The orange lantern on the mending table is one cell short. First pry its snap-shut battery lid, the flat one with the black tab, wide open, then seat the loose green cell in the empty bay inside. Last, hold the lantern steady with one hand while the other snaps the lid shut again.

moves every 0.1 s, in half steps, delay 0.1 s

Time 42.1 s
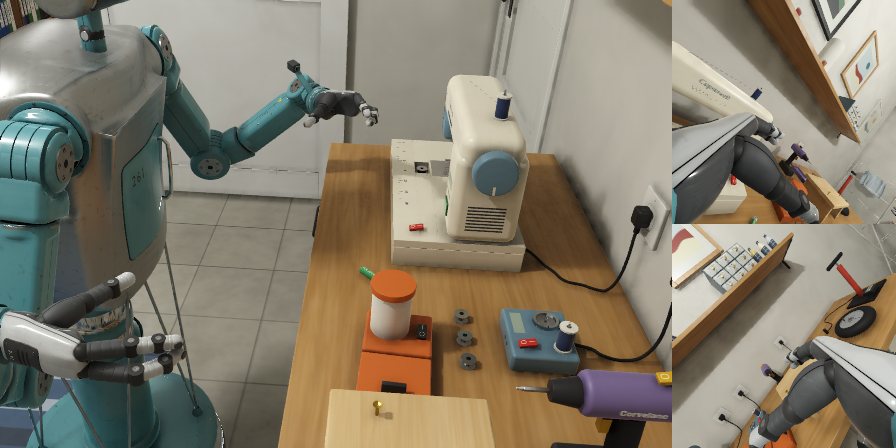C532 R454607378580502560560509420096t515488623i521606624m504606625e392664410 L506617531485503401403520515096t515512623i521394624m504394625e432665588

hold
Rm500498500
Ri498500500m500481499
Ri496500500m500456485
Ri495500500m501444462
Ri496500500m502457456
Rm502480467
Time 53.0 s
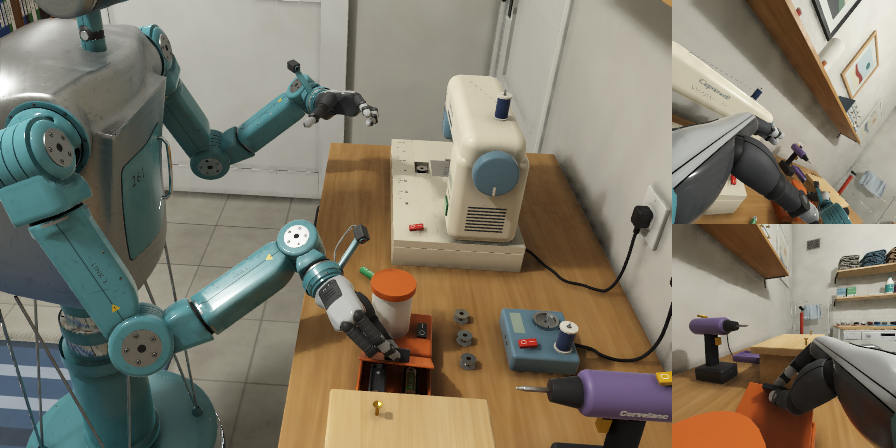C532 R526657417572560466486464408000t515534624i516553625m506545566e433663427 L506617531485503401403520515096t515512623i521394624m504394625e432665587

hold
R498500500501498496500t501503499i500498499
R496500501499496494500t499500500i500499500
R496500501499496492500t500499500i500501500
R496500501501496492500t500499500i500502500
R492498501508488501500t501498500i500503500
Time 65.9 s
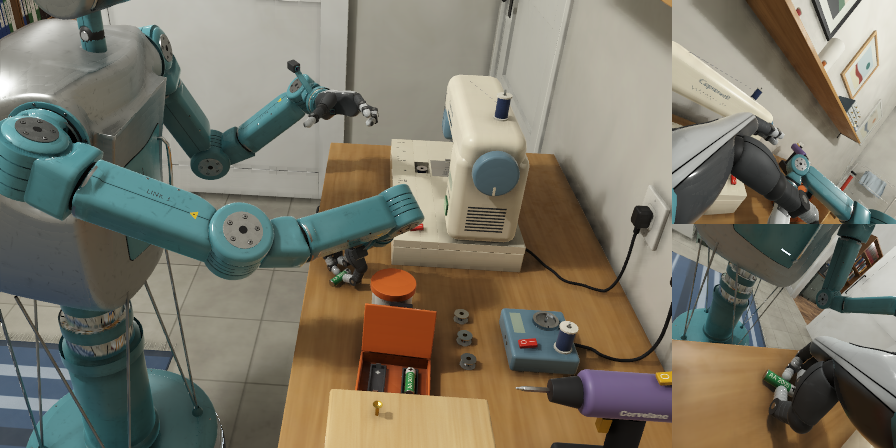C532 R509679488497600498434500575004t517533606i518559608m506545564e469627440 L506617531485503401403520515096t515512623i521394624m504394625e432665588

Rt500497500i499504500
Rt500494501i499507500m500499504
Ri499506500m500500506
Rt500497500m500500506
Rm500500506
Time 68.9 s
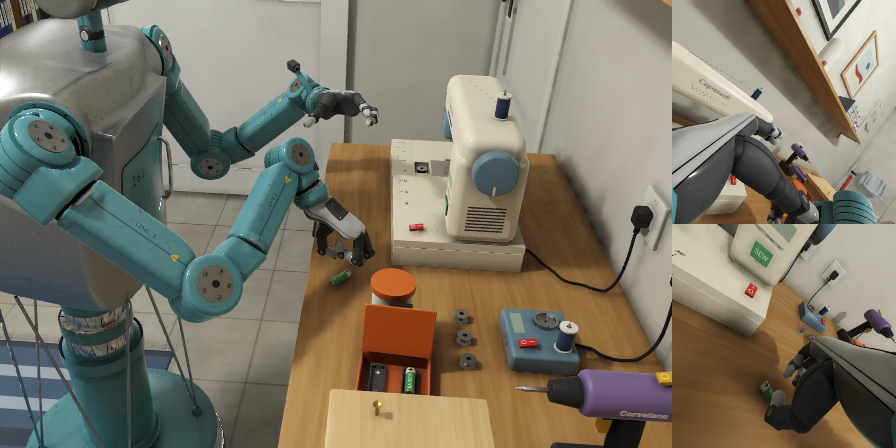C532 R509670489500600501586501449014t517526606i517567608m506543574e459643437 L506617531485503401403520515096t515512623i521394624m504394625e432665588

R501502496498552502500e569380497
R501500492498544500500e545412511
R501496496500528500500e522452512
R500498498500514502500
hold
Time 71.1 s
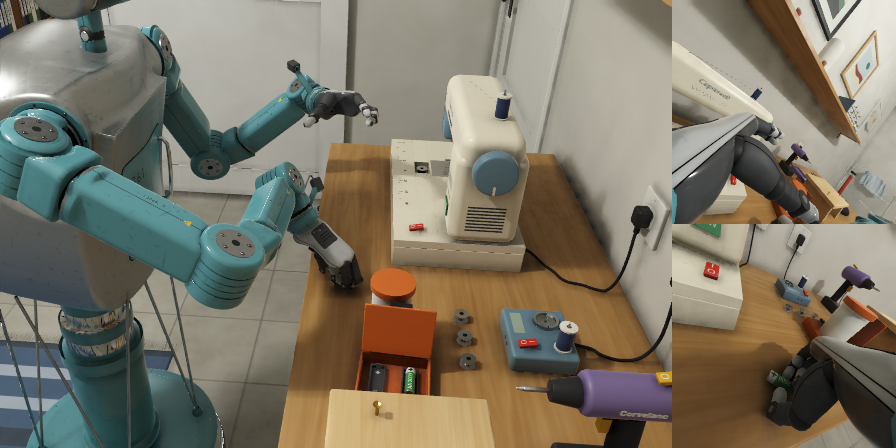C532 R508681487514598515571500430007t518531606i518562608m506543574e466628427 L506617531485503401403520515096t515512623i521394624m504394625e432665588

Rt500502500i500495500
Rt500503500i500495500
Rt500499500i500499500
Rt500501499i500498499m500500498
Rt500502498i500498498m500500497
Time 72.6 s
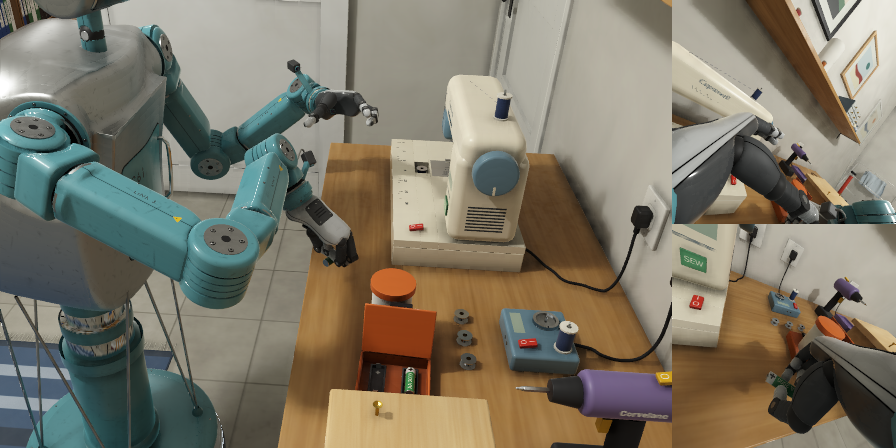C532 R504660477511598518577504436002t518533606i518557608m507544566e465618413 L506617532485503401403520515096t515512623i521394624m504394625e432665588

R486438415505480507500e452460399
R497452406507476507500e434462394
R507468398509472508500
R516484393509472508500
R522494392509472508500
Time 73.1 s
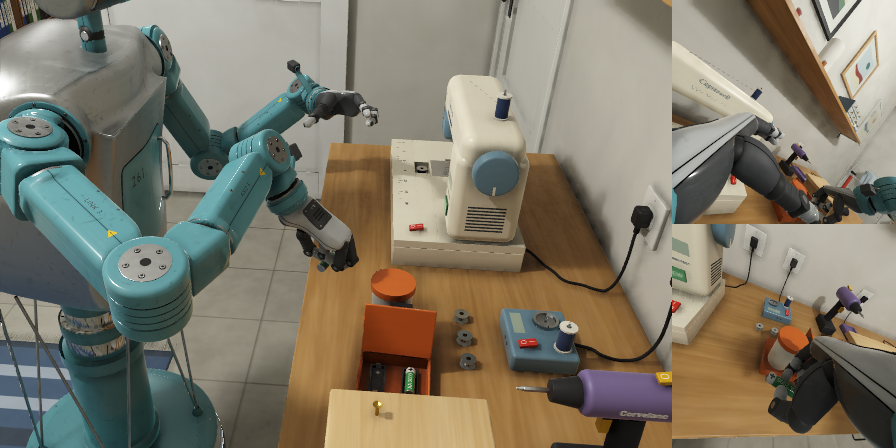C532 R503649452500597526589512455002t518534606i519557608m507545564e447609386 L506617531485503401403520515096t515512623i521394624m504394625e432665588

R526500393509470508500
R530506393509470508500
R537514397507472507500
R548530417505476505500
R560552445505482505500
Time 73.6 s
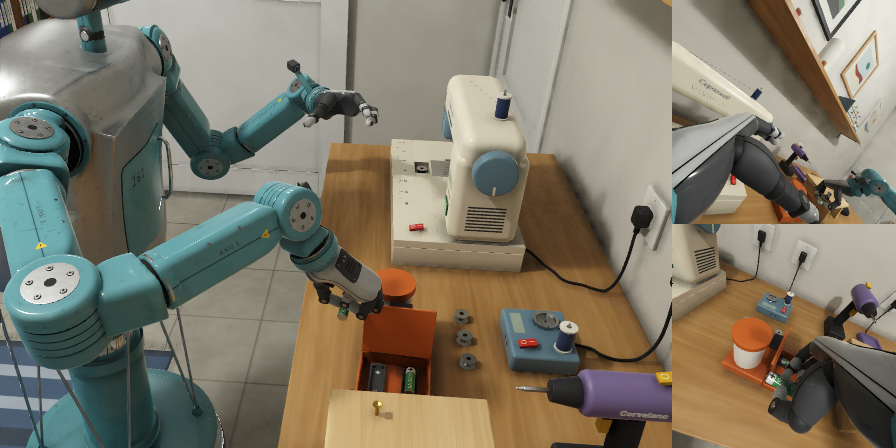C532 R512651426486594531596521480002t518534606i519557608m507545564e433608377 L506617531485503401403520515096t515512623i521394624m504394625e432665588

R560568469504488503500e533520522
R551574488500494500500
R531562497498496500500
R512548502
R504530503
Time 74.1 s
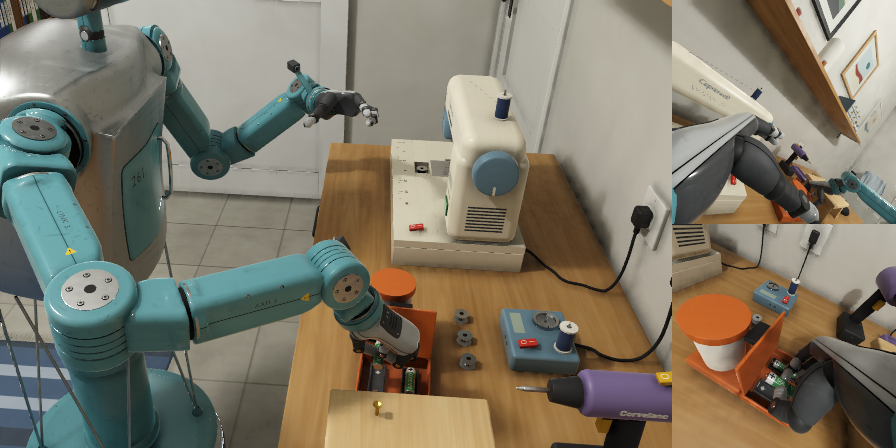C532 R522667422482593532596523486002t518534606i519557608m507545564e439613382 L506617531485503401403520515096t515512623i521394624m504394625e432665588

R500516502
hold
hold
R500502500
hold
hold
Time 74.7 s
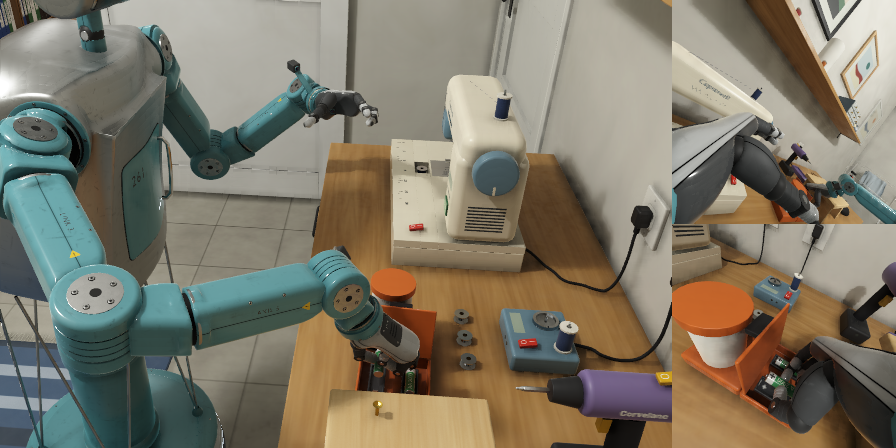C532 R522670422483593531596522486002t518534606i519557608m507545564e439614382 L506617531485503401403520515096t515512623i521394624m504394625e432665588

R498510502
R498522502500502500500
R498526502
R500522500
R500518500
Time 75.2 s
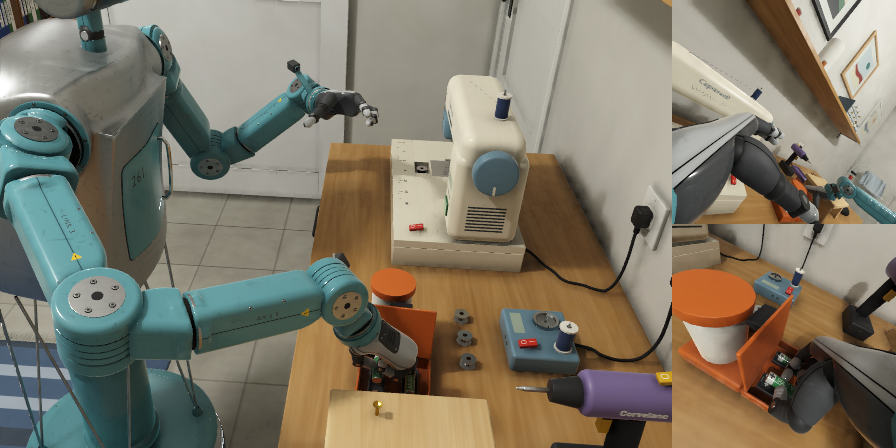C532 R522674422483593532596523485002t518534606i519557608m507545564e439616383 L506617531485503401403520515096t515512623i521394624m504394625e432665588

R500516500
R500512500
R500508500
hold
hold
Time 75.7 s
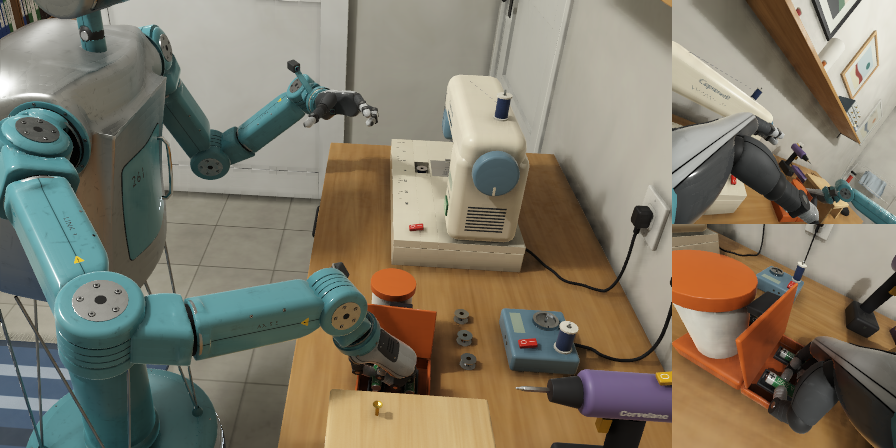C532 R522677422483593532596522485002t518534606i519557608m507545564e439617383 L506617531485503401403520515096t515512623i521394624m504394625e432665588

Rt500501499i500498499
Rt500501500i500500501
Rt500499500i500501500
R500502500t500498500i500502500
Rt500497500i500503500
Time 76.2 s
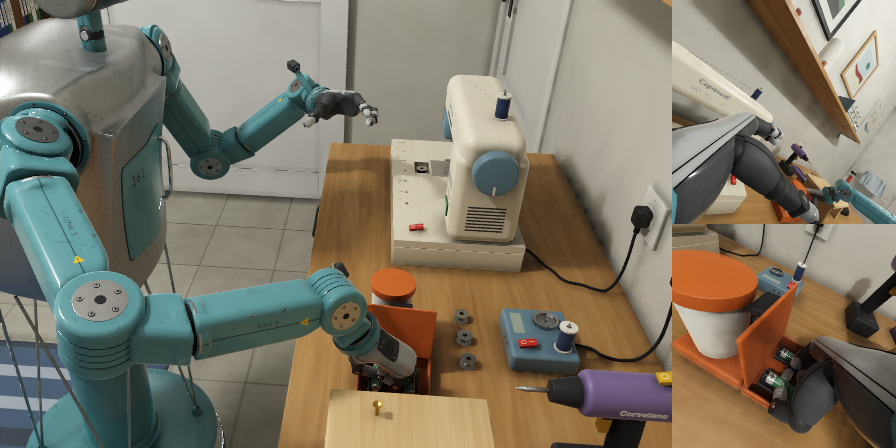C532 R522677422483593531596522485004t518533607i519558608m507545564e439617383 L506617531485503401403520515096t515512623i521394624m504394625e432665588

Rt500497500i500503500
Rt500497500i500503500
Rt500497500
R500494500
R500478500i499502501
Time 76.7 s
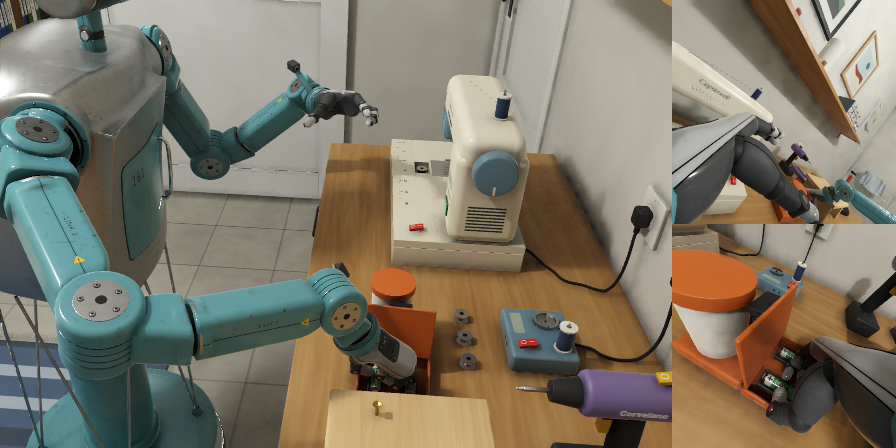C532 R522677422483593531596523485008t518530606i519561607m507545564e439617383 L506617531485503401403520515096t515512623i521394624m504394625e432665588

R500466500m500500501
R502460500t500502500m500499505
R500468500m500500506
R500478500i500500499m500500506
R500488500t500501500m500500506
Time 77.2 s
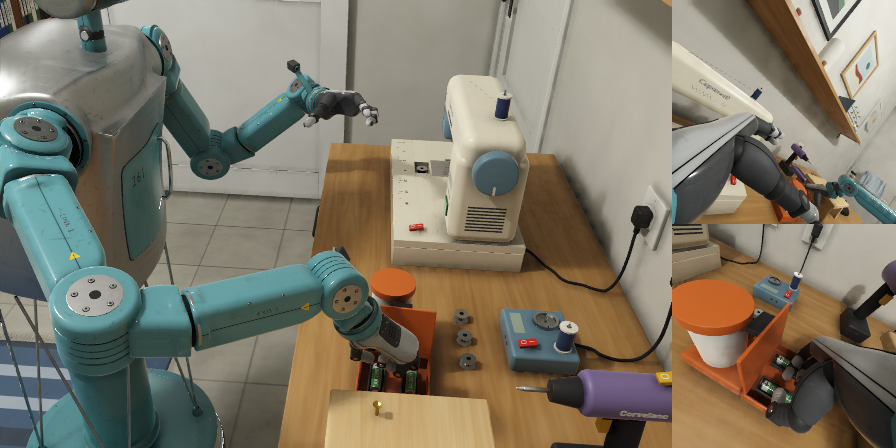C532 R522669422483593531596522485008t518530606i518562608m507544569e439614382 L506617531485503401403520515096t515512623i521394624m504394625e432665588

hold
Rm500500502
Rm500500501
hold
R500496500500500498500t499497500i499503500 L503502494502500500500
R502472502497500491500t499492500i499509500 L517514460512498502500
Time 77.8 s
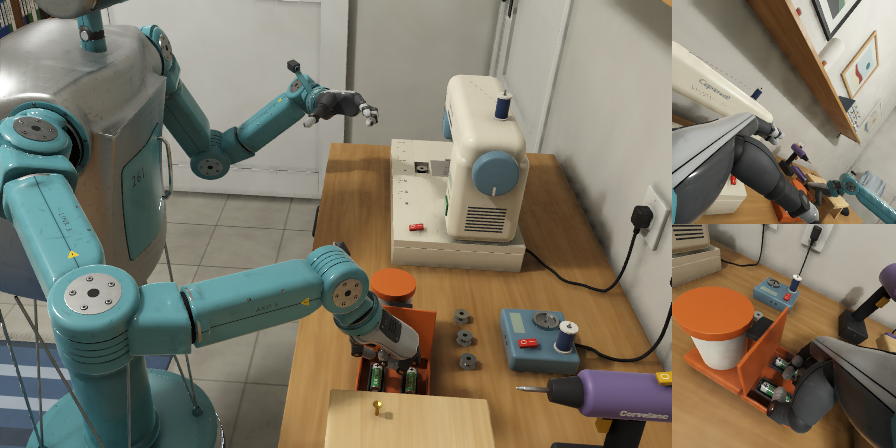C532 R522668422483593532596522485008t518531606i518563607m507544574e439614382 L506617531485503401403520515096t515512623i521394624m504394625e432665587

R504446503493498481500t498487502i498514500 L533526422524496504500
R505436505490498472500t498486505i498517506e479474482 L541532401530494505500e549488472
R505440507487498467500t497484512i498518514 L541536399529494507500e553486460
R503444509487496465500t499484515i499517516 L541534399529494507500e555484452
R505444509488496464500t500481513i500516511 L543534398532492505500e557478451
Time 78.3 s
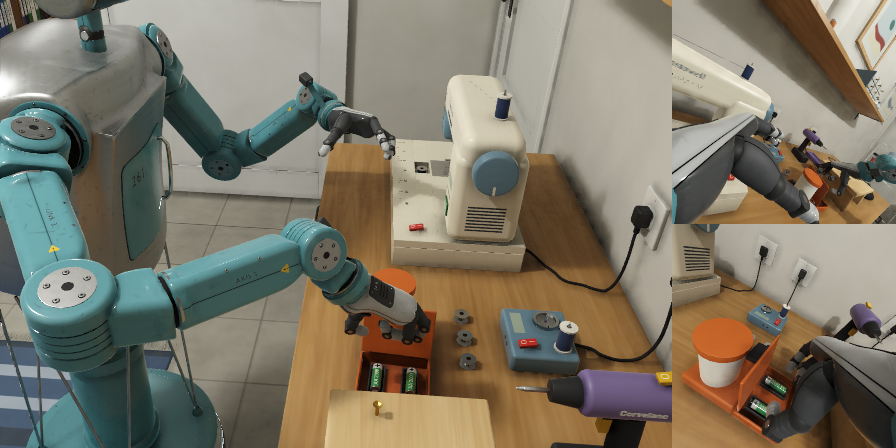C532 R524653423507597522599496487042t515510618i515588621m507544574e434609378 L516626508488526404402512516096t515512623i521394624m504394625e444662580

R504448511488496464500t503484507i500511505 L543534398532492505500e563466464
R503452517488496464500t501490502i500507501 L541536397532494505500e570454479
R504456525488496464500t499496500i500502500 L541536399529494507500e574444480
R505460531488498464500 L539536399528494505500e572438471
R504466537487498465500 L532538402526494504500e563438464
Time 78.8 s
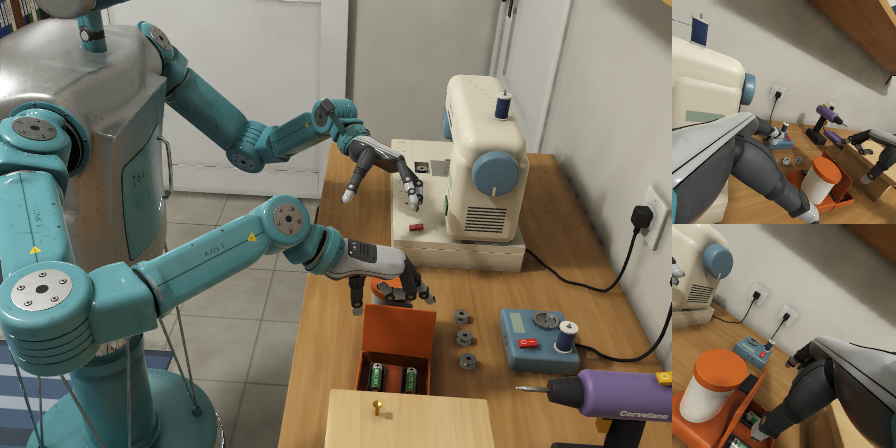C532 R526640428538592512593463492062t515494625i515598626m507544574e430609376 L527636481490550414401503513096t515512623i521394624m504394625e462649572

R506470539486496465500 L526544407522494504500e553440460
R505476541486496463500 L514548413514496502500e539452462
R504482539488496464500 L505550422e527464462
R499496528491498470500 L498544437e510484463
R499510518491498478500 L498534453
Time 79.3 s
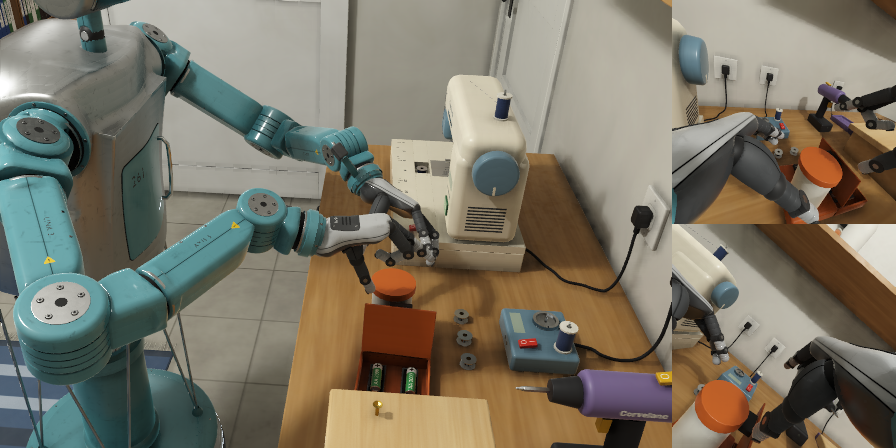C532 R528634437564577504577436500062t515494625i515597626m507544574e432615378 L530649460491558419401500511096t515512623i521394624m504394625e471638562

R498514510494498487500 L497522469
R499510506497498491500 L497512483
L499504494
hold
hold
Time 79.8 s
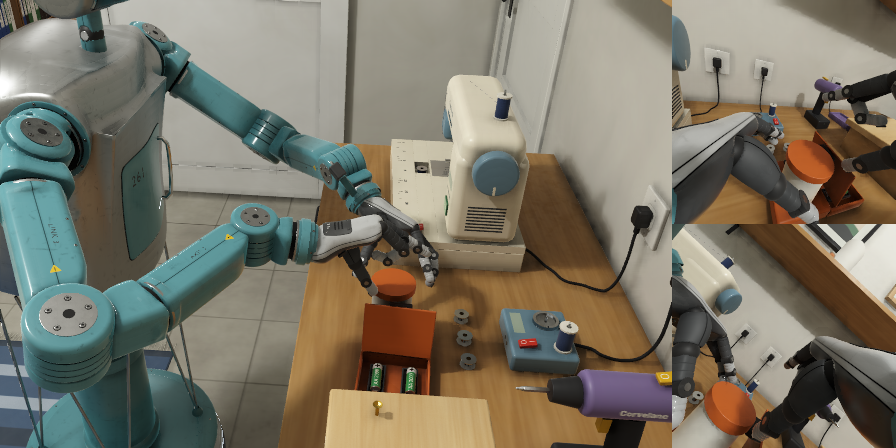C532 R528636439569572502572431503062t515494625i515597626m507544574e432618379 L529652456491558419401500511096t515512623i521394624m504394625e470639558

R500504498 L497514479t500498501i500502501m500503500
R500508498 L494528461t500492501i500508501m500508500
R500512498 L495530459t500489501i500511501m500512500
R500512500 L497522471t500488500i500513500m500512500
R500512500 L498512486t500488500i500511500m500512500e502494488
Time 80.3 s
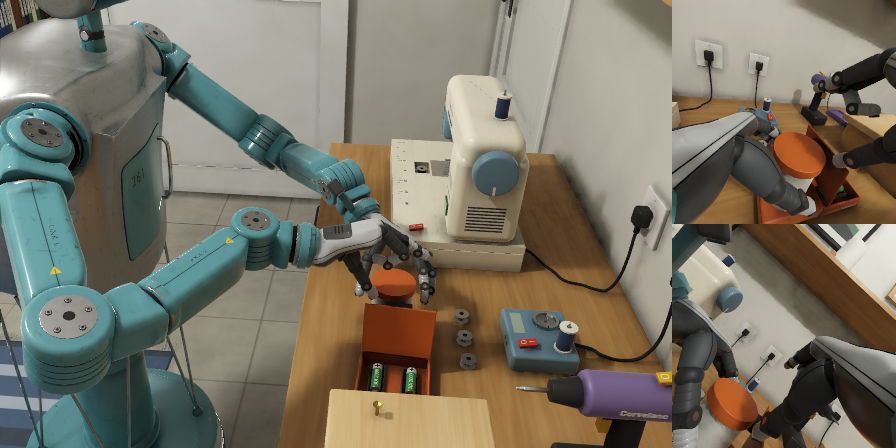C532 R528638439569572502572431503062t515494625i515597626m507544574e431619379 L529657449491558419401500511081t515501624i521406625m504405625e469639551

R500510500 Lt500488500i500512500m500512500
R500510500500502500500 Lt500486500i500512500m500512500
R500510500 Lt500488500i500511500m500512500
R500512498 Lt500496500i500501500m500499500
R498512498 Lt500490500i500504500m500500499
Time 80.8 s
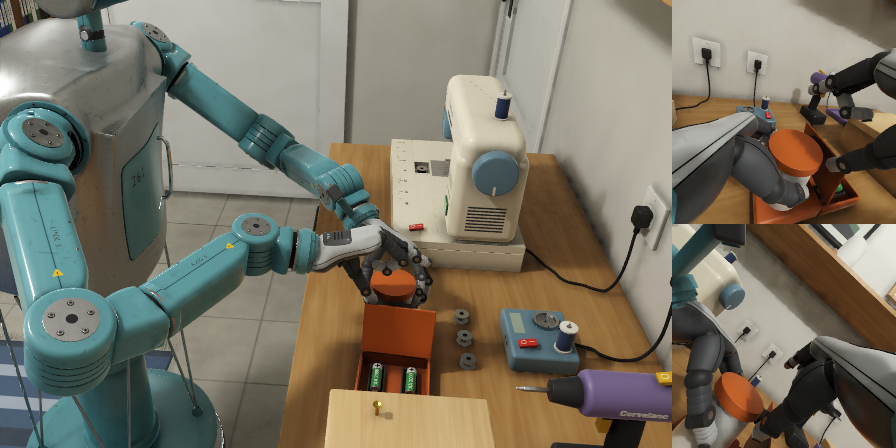C532 R528641438569572502572431502062t515494625i515597626m507544574e431621380 L528657448491558419401500511059t515491624i521418626m504417626e469639551

R498512500 Lt500484499i500507500m500502499
R499510496 Li500508499m500504499
R499506480 Lt501483498i499511499m500506499
R498502461 Lm500507499
R497504447
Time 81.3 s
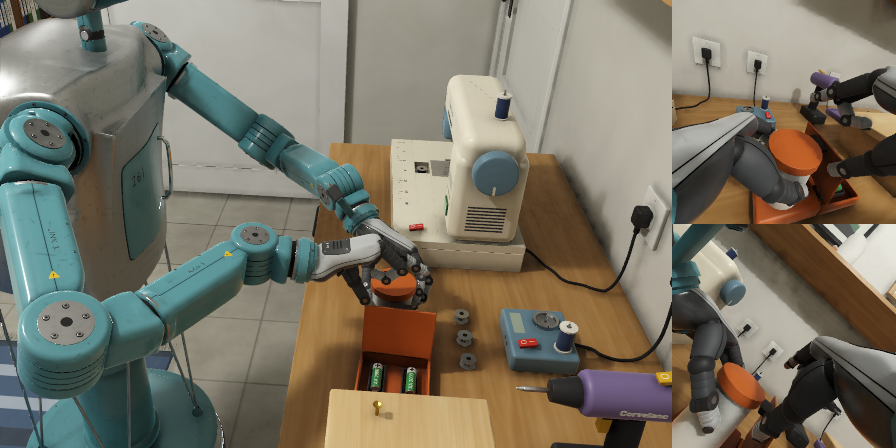C532 R528643434569572502572431502062t515494625i515597626m507544574e428620378 L528657448491558419401500511057t515489624i521417625m504416625e469639551

R498510439 L500500500
R498522437
R498534441
R498542449
R501548460
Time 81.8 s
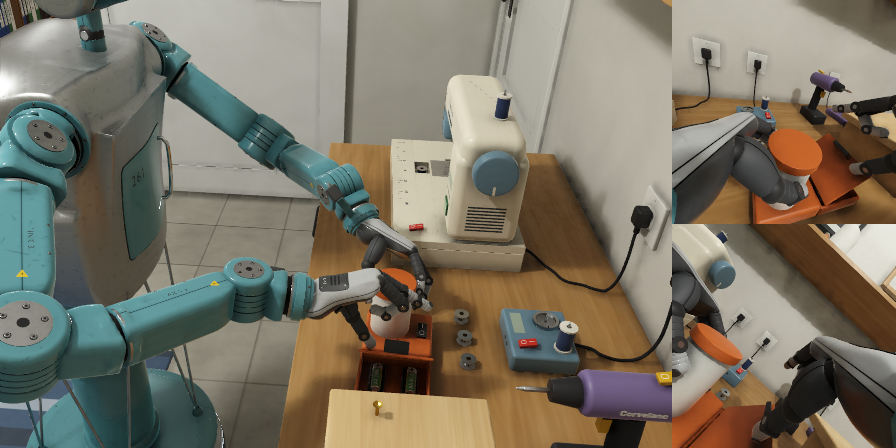C532 R527650419569572502572431502062t515494625i515597626m507544574e419618374 L528657448491558419401500511057t515489624i521417625m504416625e469639551

R501546472
R501540482e498508502
R501528492
R501520496
R500514498
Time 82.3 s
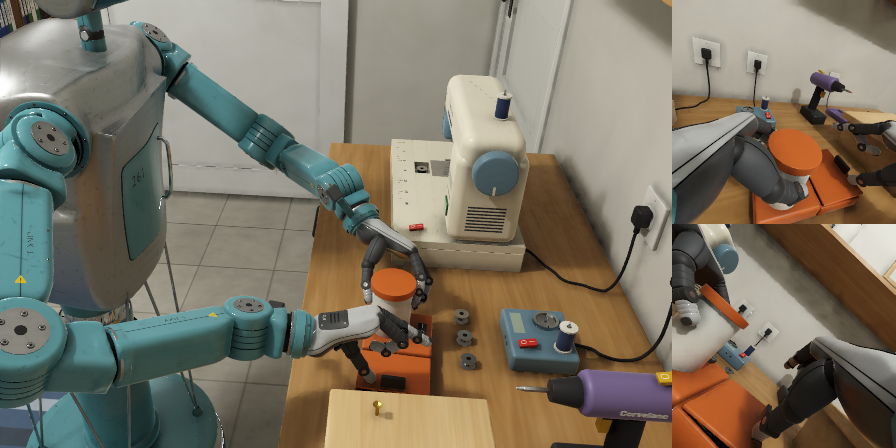C532 R527659415569572502572431502062t515494625i515597626m507544574e418620375 L528657448491558419401500511057t515489624i521417625m504416625e469639551

R500510498
hold
hold
hold
R500492500t500492497i500509497 Lt500492500i500506500m500503500
R498480500t500490497 Lt501500500i500500501m500501500e507492505
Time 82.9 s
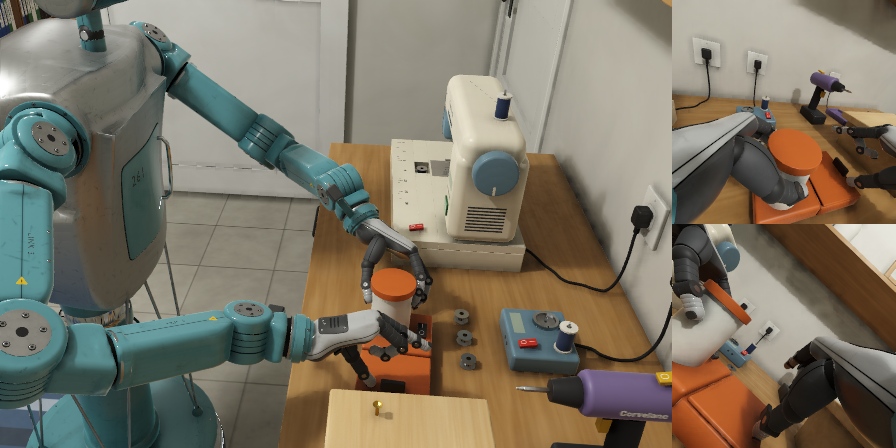C532 R527659414569573502573431502062t515493625i515597626m507544574e418620375 L528657448491558419401500511058t515489624i521417625m504416625e469639551

R498470502t500492498 Lt500501500i500499500m500499500
R496470501t500498499 L500500502t500501500i500498500m500498500e507490505
R494466501t500502501 Lt500502500i500498500m500497500e505492505
R492462499 L501496504t500503500i500497500m500497500
R486458498 L503486521t500509500i500492500m500492500
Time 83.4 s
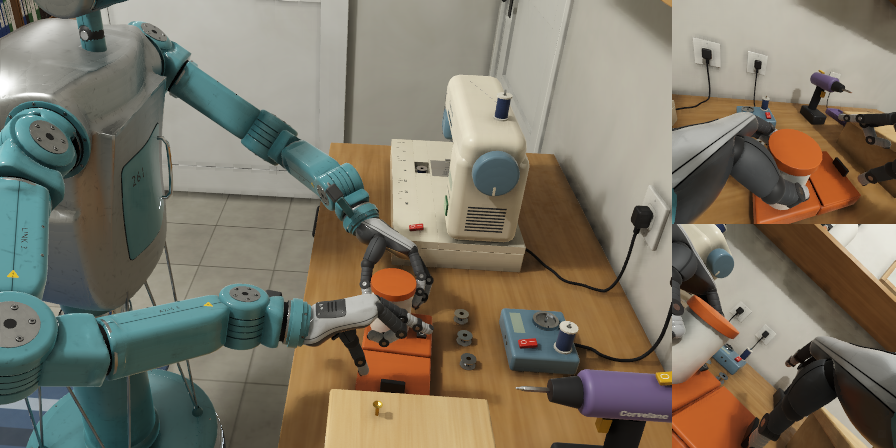C532 R526651415569572502572431502070t515488623i515601625m507544574e417616373 L528657448491558419401500511064t515492625i521414626m504413625e471637553

R482452499 L504472539t500513500i500487500m500487500
R478450498 L502462551t500516499i500487500m500484500
R478450496 L501454555t500513498i500490499m500487500
R478450496 L498448561i500493498
R478450498 L493442566t500504499
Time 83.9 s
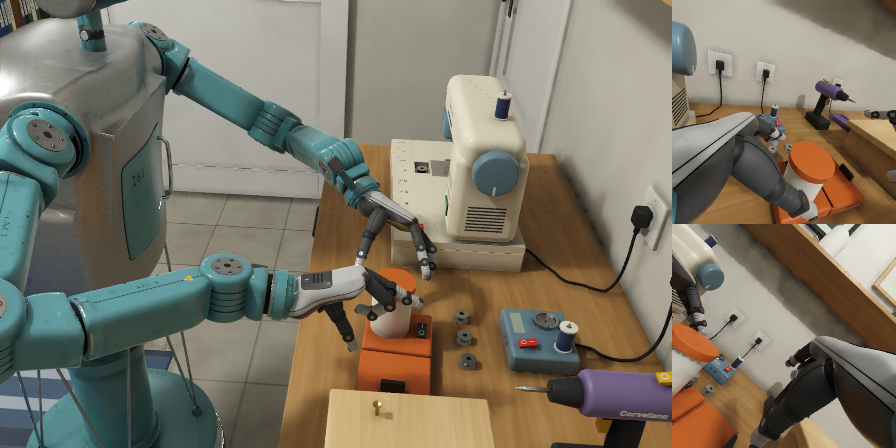C532 R520638414569572502572431502069t515488623i515601625m507544574e411608370 L529647461492558419401500510096t515511623i521397625m504395625e473634565

R478450498 L489440569
R478450496 L489438567
R482460497 L491448555502500500500
R488472498 L493464539
R494484499 L497480520
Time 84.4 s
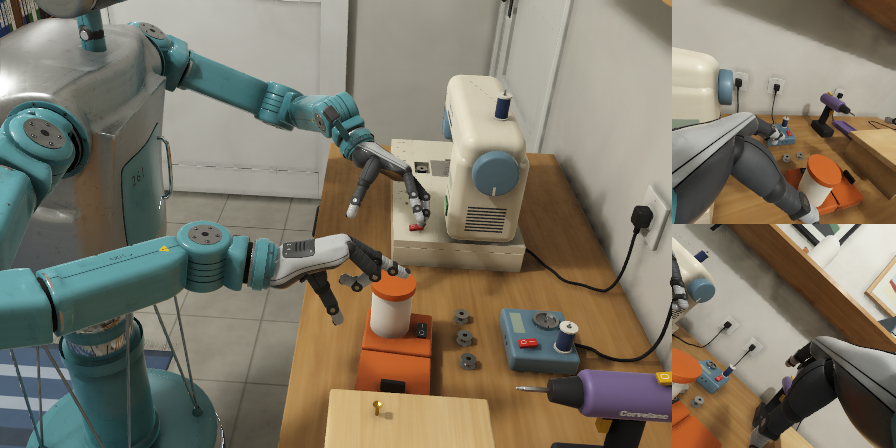C532 R515627413569572502572431502069t515488623i515601625m507544574e406602369 L526633477492559420400500510096t515513623i521397625m504394625e474629580

L499494506
hold
hold
hold
hold
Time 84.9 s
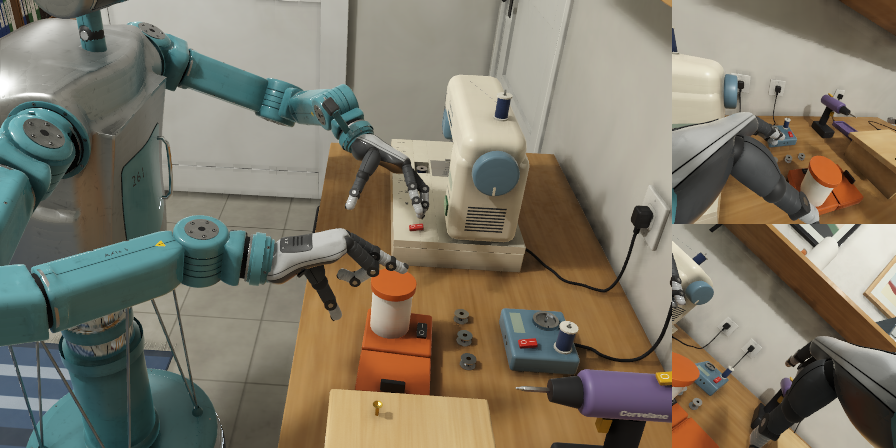C532 R515626413569572502572431502069t515488623i515601625m507544574e405601369 L526632478492559420401500510096t515512623i521397625m504394625e474629581

L500500500
hold
hold
hold
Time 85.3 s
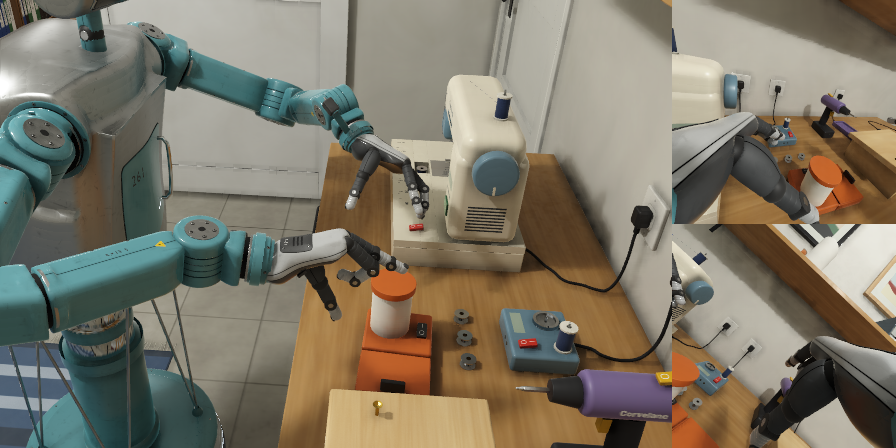C532 R515626413569572502572431502069t515488623i515601625m507544574e405601369 L526632477492559420401500510096t515512623i521397625m504394625e474629581

hold
hold
hold
hold
hold
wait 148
done
